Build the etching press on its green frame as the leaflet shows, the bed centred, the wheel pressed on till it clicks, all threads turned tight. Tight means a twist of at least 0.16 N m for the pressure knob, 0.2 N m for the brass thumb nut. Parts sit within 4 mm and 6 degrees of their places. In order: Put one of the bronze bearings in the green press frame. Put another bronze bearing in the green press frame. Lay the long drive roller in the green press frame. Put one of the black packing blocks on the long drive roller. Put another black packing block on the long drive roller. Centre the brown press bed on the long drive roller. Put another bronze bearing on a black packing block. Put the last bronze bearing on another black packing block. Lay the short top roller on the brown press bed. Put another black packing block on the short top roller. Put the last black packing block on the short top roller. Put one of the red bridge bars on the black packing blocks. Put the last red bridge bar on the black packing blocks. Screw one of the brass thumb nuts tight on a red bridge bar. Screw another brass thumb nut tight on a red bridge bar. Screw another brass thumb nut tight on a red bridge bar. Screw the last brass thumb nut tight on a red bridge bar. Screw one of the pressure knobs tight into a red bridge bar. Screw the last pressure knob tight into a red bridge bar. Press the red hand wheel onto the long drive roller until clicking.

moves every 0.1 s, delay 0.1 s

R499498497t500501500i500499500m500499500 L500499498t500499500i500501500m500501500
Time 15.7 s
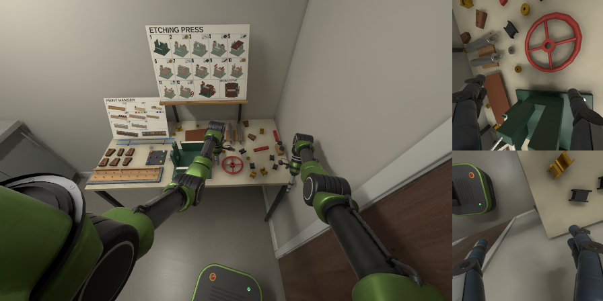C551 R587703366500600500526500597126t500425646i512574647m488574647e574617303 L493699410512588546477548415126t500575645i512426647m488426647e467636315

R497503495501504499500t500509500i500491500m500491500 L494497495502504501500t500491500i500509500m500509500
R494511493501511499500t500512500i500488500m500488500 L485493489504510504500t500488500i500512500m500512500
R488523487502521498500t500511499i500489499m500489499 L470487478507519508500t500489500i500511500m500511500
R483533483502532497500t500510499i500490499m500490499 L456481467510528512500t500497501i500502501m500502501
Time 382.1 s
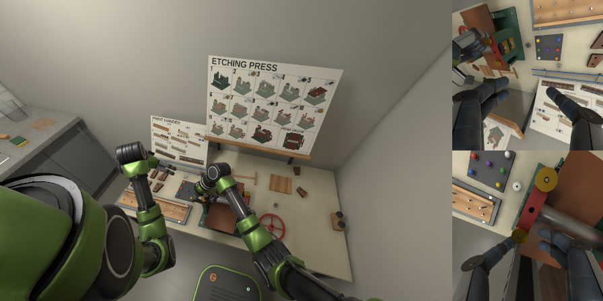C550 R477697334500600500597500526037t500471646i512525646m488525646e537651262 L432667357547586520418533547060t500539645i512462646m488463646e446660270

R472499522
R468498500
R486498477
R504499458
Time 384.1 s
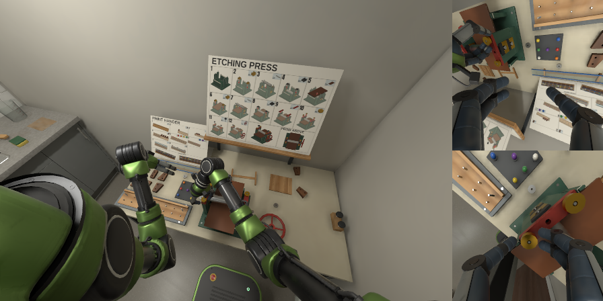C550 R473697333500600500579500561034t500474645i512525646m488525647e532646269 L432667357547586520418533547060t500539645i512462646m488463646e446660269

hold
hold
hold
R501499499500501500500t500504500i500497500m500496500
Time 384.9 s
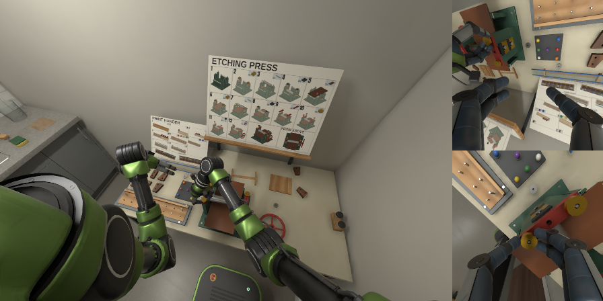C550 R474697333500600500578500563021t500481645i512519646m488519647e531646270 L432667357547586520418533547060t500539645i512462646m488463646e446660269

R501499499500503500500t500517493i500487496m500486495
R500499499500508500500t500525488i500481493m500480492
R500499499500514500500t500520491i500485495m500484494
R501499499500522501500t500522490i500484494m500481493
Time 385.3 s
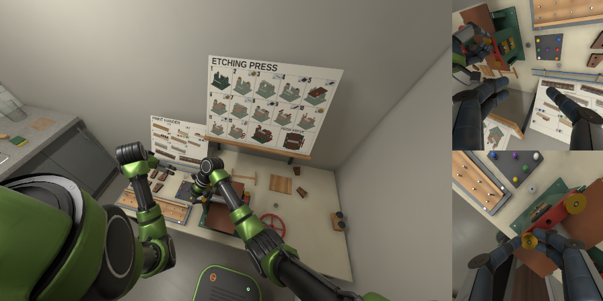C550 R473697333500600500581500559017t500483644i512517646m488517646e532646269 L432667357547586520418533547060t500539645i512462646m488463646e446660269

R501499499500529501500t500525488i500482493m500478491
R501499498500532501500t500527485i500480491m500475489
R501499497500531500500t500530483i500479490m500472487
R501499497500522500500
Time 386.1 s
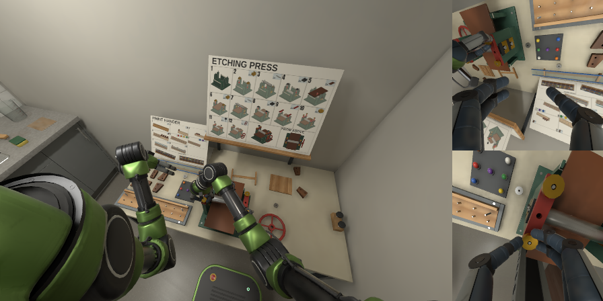C551 R473697333500600500598500518014t500485644i512514645m488518646e535650263 L433667357547586520418533547060t500539645i512462646m488463646e446660269

R501499497500505500500
R501499497500510500500
R501499497500517500500
R501499497500522500500
R501499497500525501500
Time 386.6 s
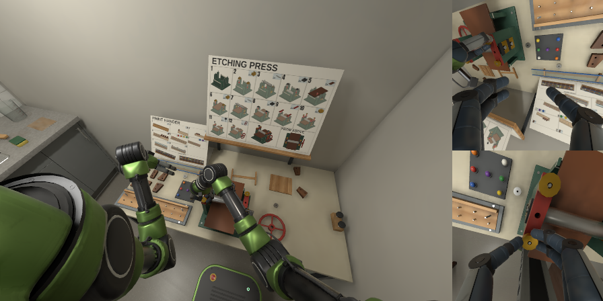C551 R473697334500600500600500509014t500485644i512513645m488518646e536651261 L433667357547586520418533547060t500539645i512462646m488463646e446660269

R501498497501524501500
R501498497500517501500
R501498497500510500500
hold
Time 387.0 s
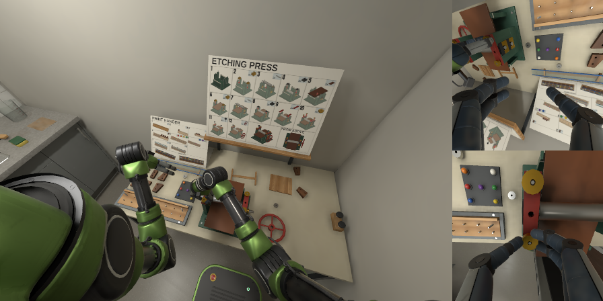C551 R473697334500600500599500485014t500485644i512513645m488518646e537653258 L432667357547586520418533547060t500539645i512462646m488463646e446660269

hold
hold
Rt500522489i500486494m500477490
R501497496500502500500t500508497i500495498m500492497
R501489496t500499500i500501500m500501500
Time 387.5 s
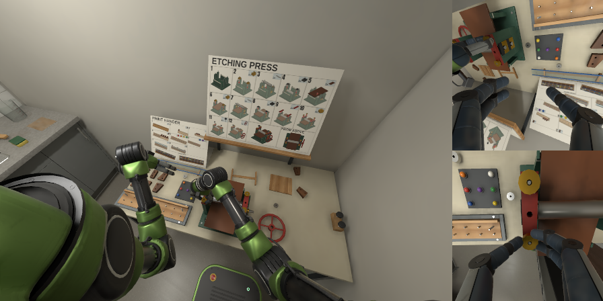C551 R473697334500600500598500482014t500485644i512513645m488518646e537653258 L432667357547586520418533547060t500539645i512462646m488463646e446660269

R502480496500500500500t500498500i500502500m500502500
R510474496502497499500t500498500i500503500m500503500
R522476496503494498500t500497500i500503500m500504500
R542483496506490496500t500487501i500514501m500511500
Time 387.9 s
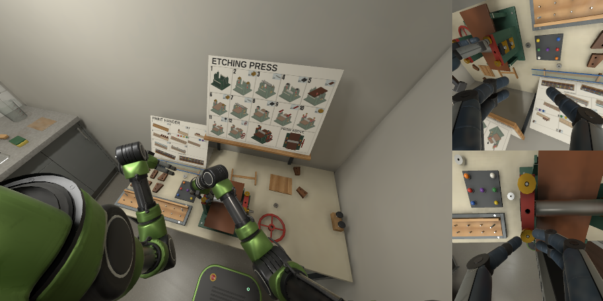C550 R475691333500600501598500482020t500482644i512516645m488521647e537653258 L432667357547586520418533547060t500539645i512462646m488463646e446660269

R559489496508485494500t500487501i500514501m500510500
R573495495510481492500t500490501m500508500
R580499494511479490500i500506500
R584502493511477488500t500498500
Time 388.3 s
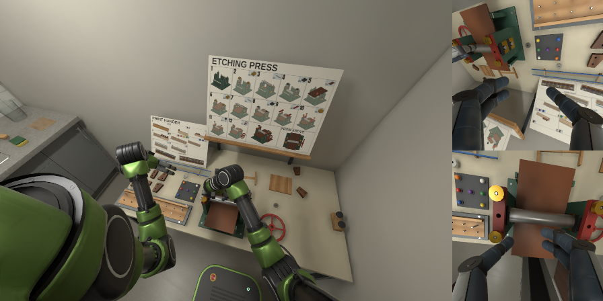C550 R494688333506599511600494499044t500469645i512530646m488531647e544656253 L432667357547586520418533547060t500539645i512462646m488463646e446660269

R584504493511477487500
R584507494510477486500t500499500
R584509494509477485500
R584513494508476483500
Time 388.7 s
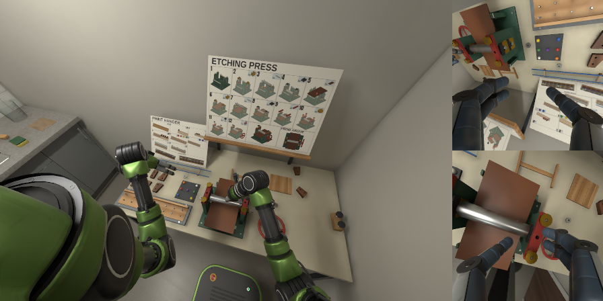C550 R521689332514595526595480522047t500467645i512532646m488532647e552659243 L432667357547586520418533547060t500539645i512462646m488463646e445660269

R584516494508476482500
R583520494507476480500
R582522494506476479500
R582523494504475478500
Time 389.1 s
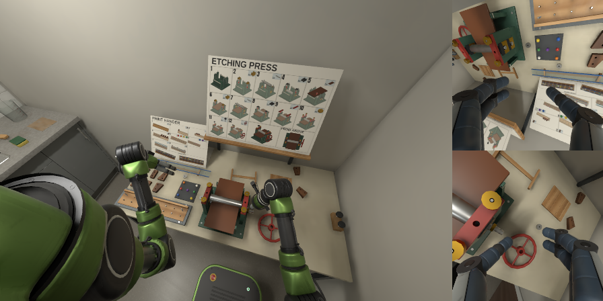C550 R548694330523589540580459543048t500467645i512532646m488532647e557661234 L432667357547586520418533547060t500539645i512462646m488463646e445660269

R582523493501474478500
R582521494498474477500
R583520494495474476500
R583517494492474475500
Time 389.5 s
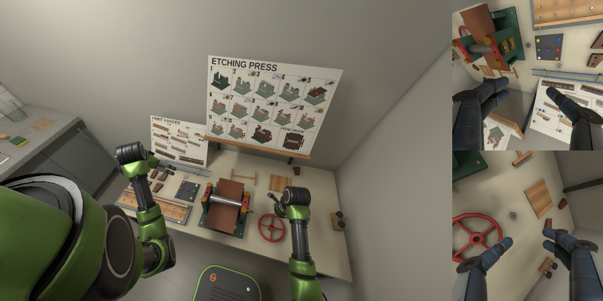C550 R575701329531582549553443562048t500467645i512532646m488532647e558661228 L432667357547586520418533547060t500539645i512462646m488463646e445660270

R584516494490473474500
R584515494489473474500
R584515494488473474500
R584515495487474474500
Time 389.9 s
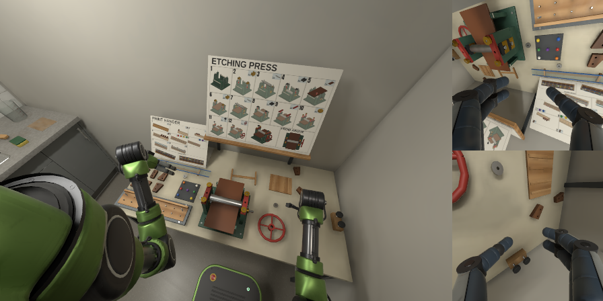C550 R602707328537577552515440579048t500467645i512532646m488532647e559661230 L432667357547586520418533547060t500539645i512462646m488463646e445660269

R584516495486474474500
R584516495485474474500
R583517495485474474500
R579517495486476475500
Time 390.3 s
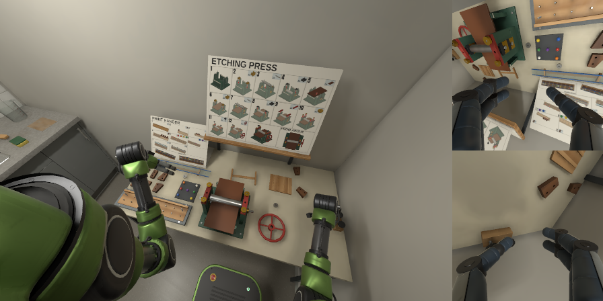C550 R629712326543574552475454585048t500467645i512532646m488532647e561661234 L432667357547586520418533547060t500539645i512462646m488463646e445660270

R572518495487478477500
R555517496489483481500
R538515498492488487500
R520511499496494492500
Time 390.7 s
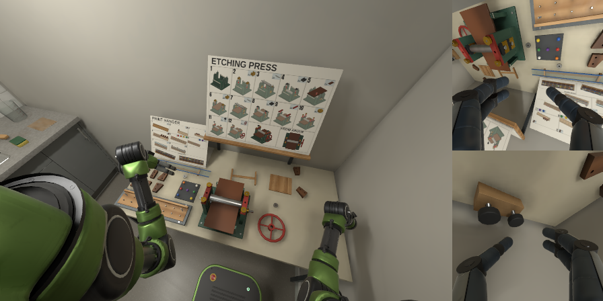C550 R651718325548570553447475581048t500467645i512532646m488532647e566660239 L432667357547586520418533547060t500539645i512462646m488463646e445660269

hold
R503502499
hold
hold
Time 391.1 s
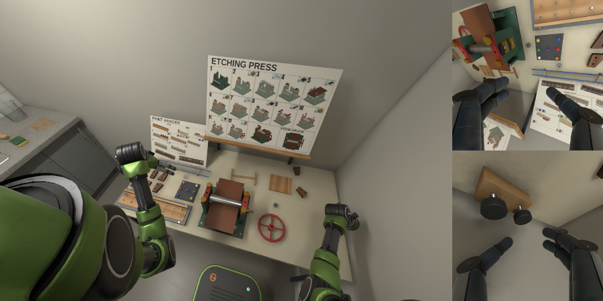C550 R655720325549569553443480580048t500467645i512532646m488532647e568659241 L432667357547586520418533547060t500539645i512462646m488463646e445660269

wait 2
R499510500
R498520500
R498526500
R499525500
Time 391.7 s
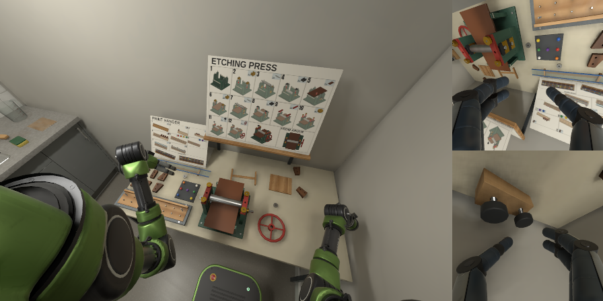C550 R655722325549569553443480580048t500467645i512532646m488532647e568659241 L432667357547586520418533547060t500539645i512462646m488463646e445660269

R500517500
R500509499
hold
hold
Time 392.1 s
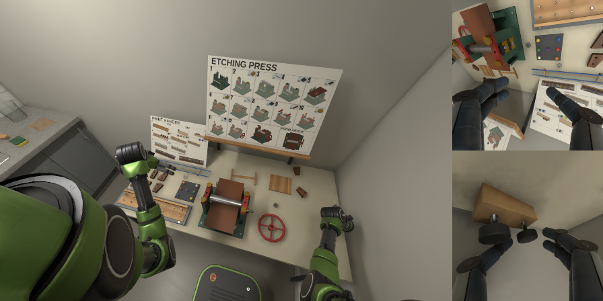C550 R655729325549569553443480580048t500467645i512532646m488532647e570659243 L432667357547586520418533547060t500539645i512462646m488463646e445660269

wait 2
Rt500504500i500496500m500496500
Rt500512500i500488500m500488500
Rm500488500
Rt500503499i500498499m500497499
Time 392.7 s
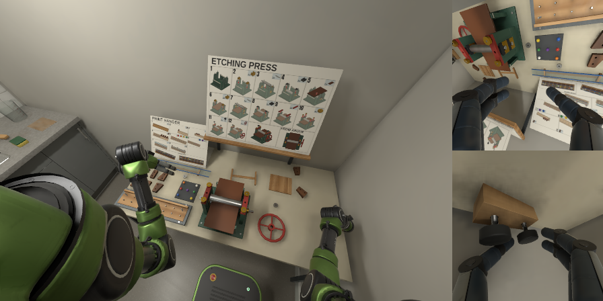C550 R655729325549569553443480580039t500472645i512528646m488528647e570659243 L432667357547586520418533547060t500539645i512462646m488463646e445660269

Rt500508497i500494498m500494498
Rt500514495i500489497m500490497
Rt500516495i500487497m500488497
R500497499t500513496i500485496
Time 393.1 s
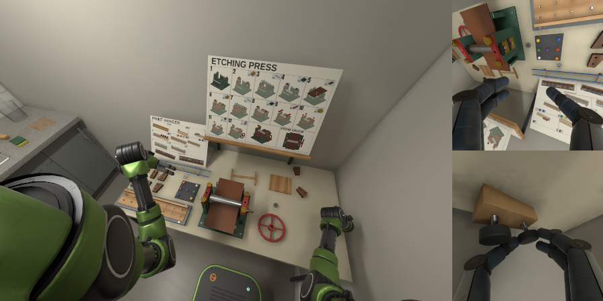C550 R655729325549569553443480580024t500480644i512524646m488518645e570659243 L432667357547586520418533547060t500539645i512462646m488463646e445660269

R500488499t500512496i500481494m500494498
R499476499500499500500t500512496i500480494m500496499
R496466499499498500500
R491462499497496500500i500480494m500499500
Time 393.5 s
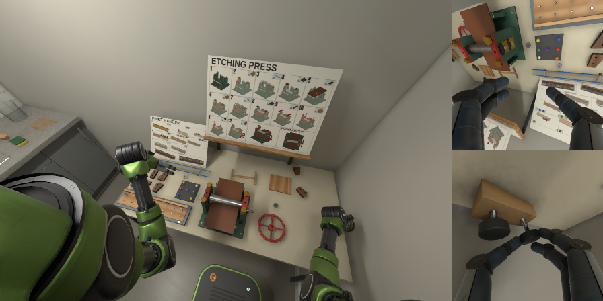C550 R655726325549569553443480580019t500482644i512525647m488511643e569659242 L432667357547586520418533547060t500539645i512462646m488463646e445660269

R476462500492491501500
R459464501488484502500t500512496i500482494m500500501
R441466503484476503500t500511497i500484496m500501501
R430468503481470503500t500510497i500485496m500502501
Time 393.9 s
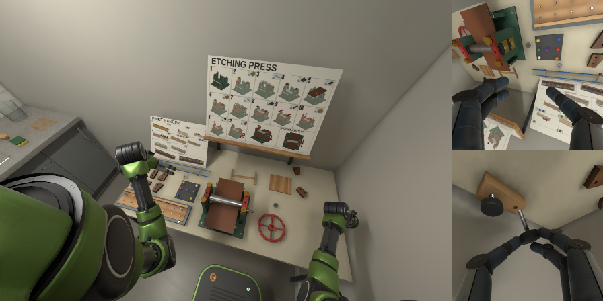C550 R648714326544573552436485576019t500482644i512524647m488511644e565660238 L432667357547586520418533547060t500539645i512462646m488463646e445660269

R423470503481465504500t500508498i500486496m500503501
R421471502483463505500t500505498i500487496m500504501
R419473502485461506500t500504499i500488497m500505502
R419474503487460507500t500503499i500489497m500504501
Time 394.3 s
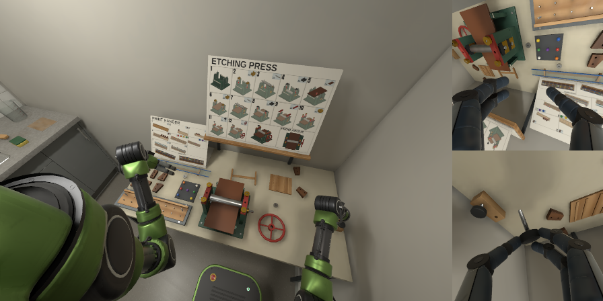C550 R624705327523585547414495551020t500482644i512525647m488513645e560661231 L432667357547586520418533547060t500539645i512462646m488463646e445660269

R419474503490459507500i500487496m500500499
R419475503493459508500m500499499
R419475503496459509500t500507498i500487496m500497499
R418476503498459510500t500511497i500485496m500495499
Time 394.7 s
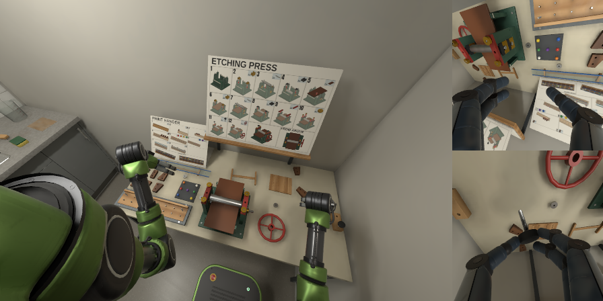C550 R598696328497592540401493510022t500480645i512523647m488515645e557661226 L432667357547586520418533547060t500539645i512462646m488463646e445660270

R419476503501459511500t500512496m500495499
R419476504504459512500i500485495
R418477503507460513500t500508497i500487496m500499500
R418478503509460514500t500506499i500488497m500503501
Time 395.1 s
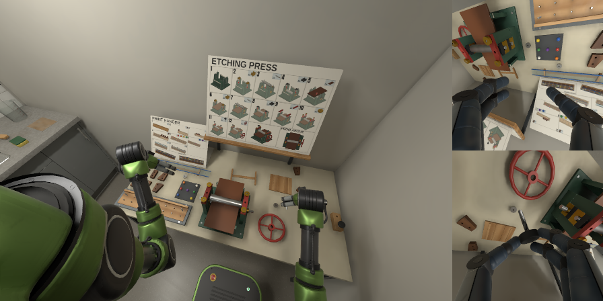C550 R571689329471590532408482465019t500481645i512524647m488511644e557661224 L432667357547586520418533547060t500539645i512462646m488463646e445660270

R418479503511461515500t500504499i500490497m500504501
R420481503513463516500t500502500i500491498m500505502
R427485503514468515500t500502499i500493498m500504501
R438491502514474514500t500502499m500503501
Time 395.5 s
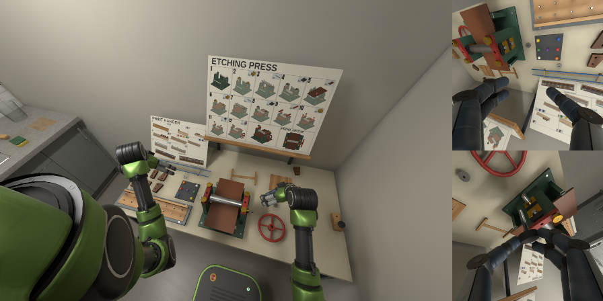C550 R543682330446581522435476428022t500480645i512524647m488514645e557661224 L432667357547586520418533547060t500539645i512462646m488463646e445660270

R456499501511482511500t500502499
R473505500507489508500t500504499i500492498
R487506500t500508498i500490497m500497499
Rt500511497i500488497m500495499
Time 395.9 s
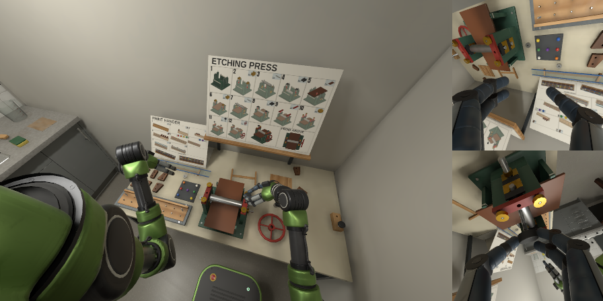C550 R526680331432571517458480412024t500478645i512523647m488517646e558661223 L432667357547586520418533547060t500539645i512462646m488463646e446660270

Rt500510497
Rt500508497i500489497m500498499
Rt500505498i500491497m500502500
Rt500503499i500492498m500504501
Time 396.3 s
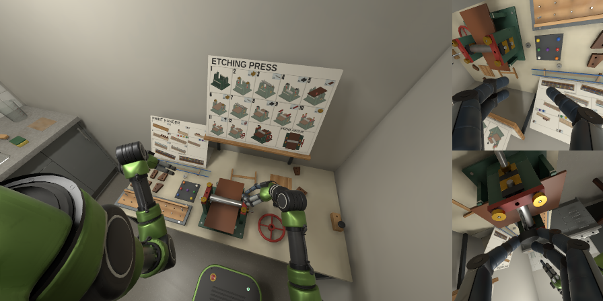C550 R525681331430569516459480411020t500480645i512523647m488512645e558661223 L432667357547586520418533547060t500539645i512462646m488463646e445660270

Rt500502500i500493498m500504501
Rt500503500i500491498m500502501
Rt500505499m500499500
Rt500506498m500499500
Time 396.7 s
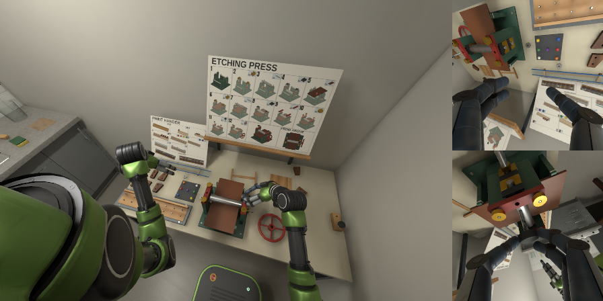C550 R525681331430569516459480411024t500479646i512523647m488516645e558661223 L432667357547586520418533547060t500539645i512462646m488463646e445660270

Rt500505498i500493498m500501500
Rt500504499i500494498
Rt500502500i500495499m500502501
Rt500503499i500494498m500501500
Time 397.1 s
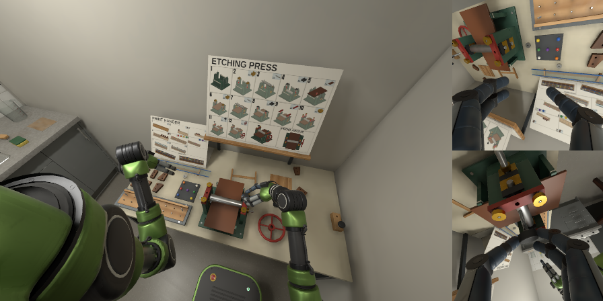C550 R525681331430569516459480411023t500479646i512523647m488516646e558661223 L432667357547586520418533547060t500539645i512462646m488463646e445660270

Rt500505499i500493498
Rt500504499i500494499
Rt500505499
Ri500493498
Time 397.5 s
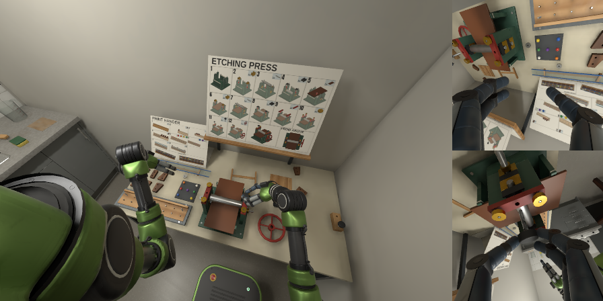C550 R525681331430569516459480411024t500479646i512523647m488517646e558661223 L432667357547586520418533547060t500539645i512462646m488463646e445660270

Rt500504499i500493498
Rt500503499i500494498
R501501499t500502499m500501500
R502506499500499499500i500495499
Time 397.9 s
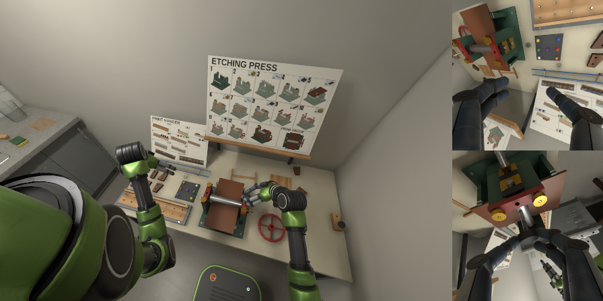C550 R525681331430569516459480411024t500479646i512523647m488517646e558661223 L432667357547586520418533547060t500539645i512462646m488463646e445660270

R503512499499499499500t500504499i500494499
R503515499t500507498i500492498m500498500
R502513499t500509497i500490497m500496499
R501508499
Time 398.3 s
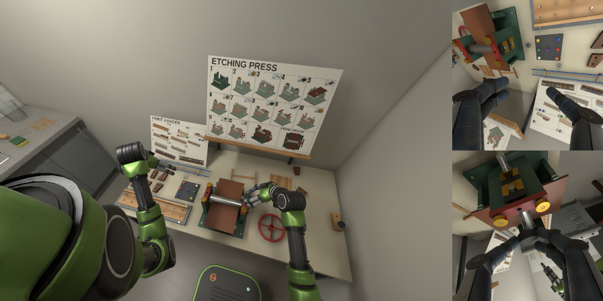C550 R525685331430570515460479411024t500479646i512523647m488517646e558661223 L432667357547586520418533547060t500539645i512462646m488463646e445660270

Rt500506498i500492497
R500501499t500505499i500492498m500501500
Rt500504499i500492498
hold
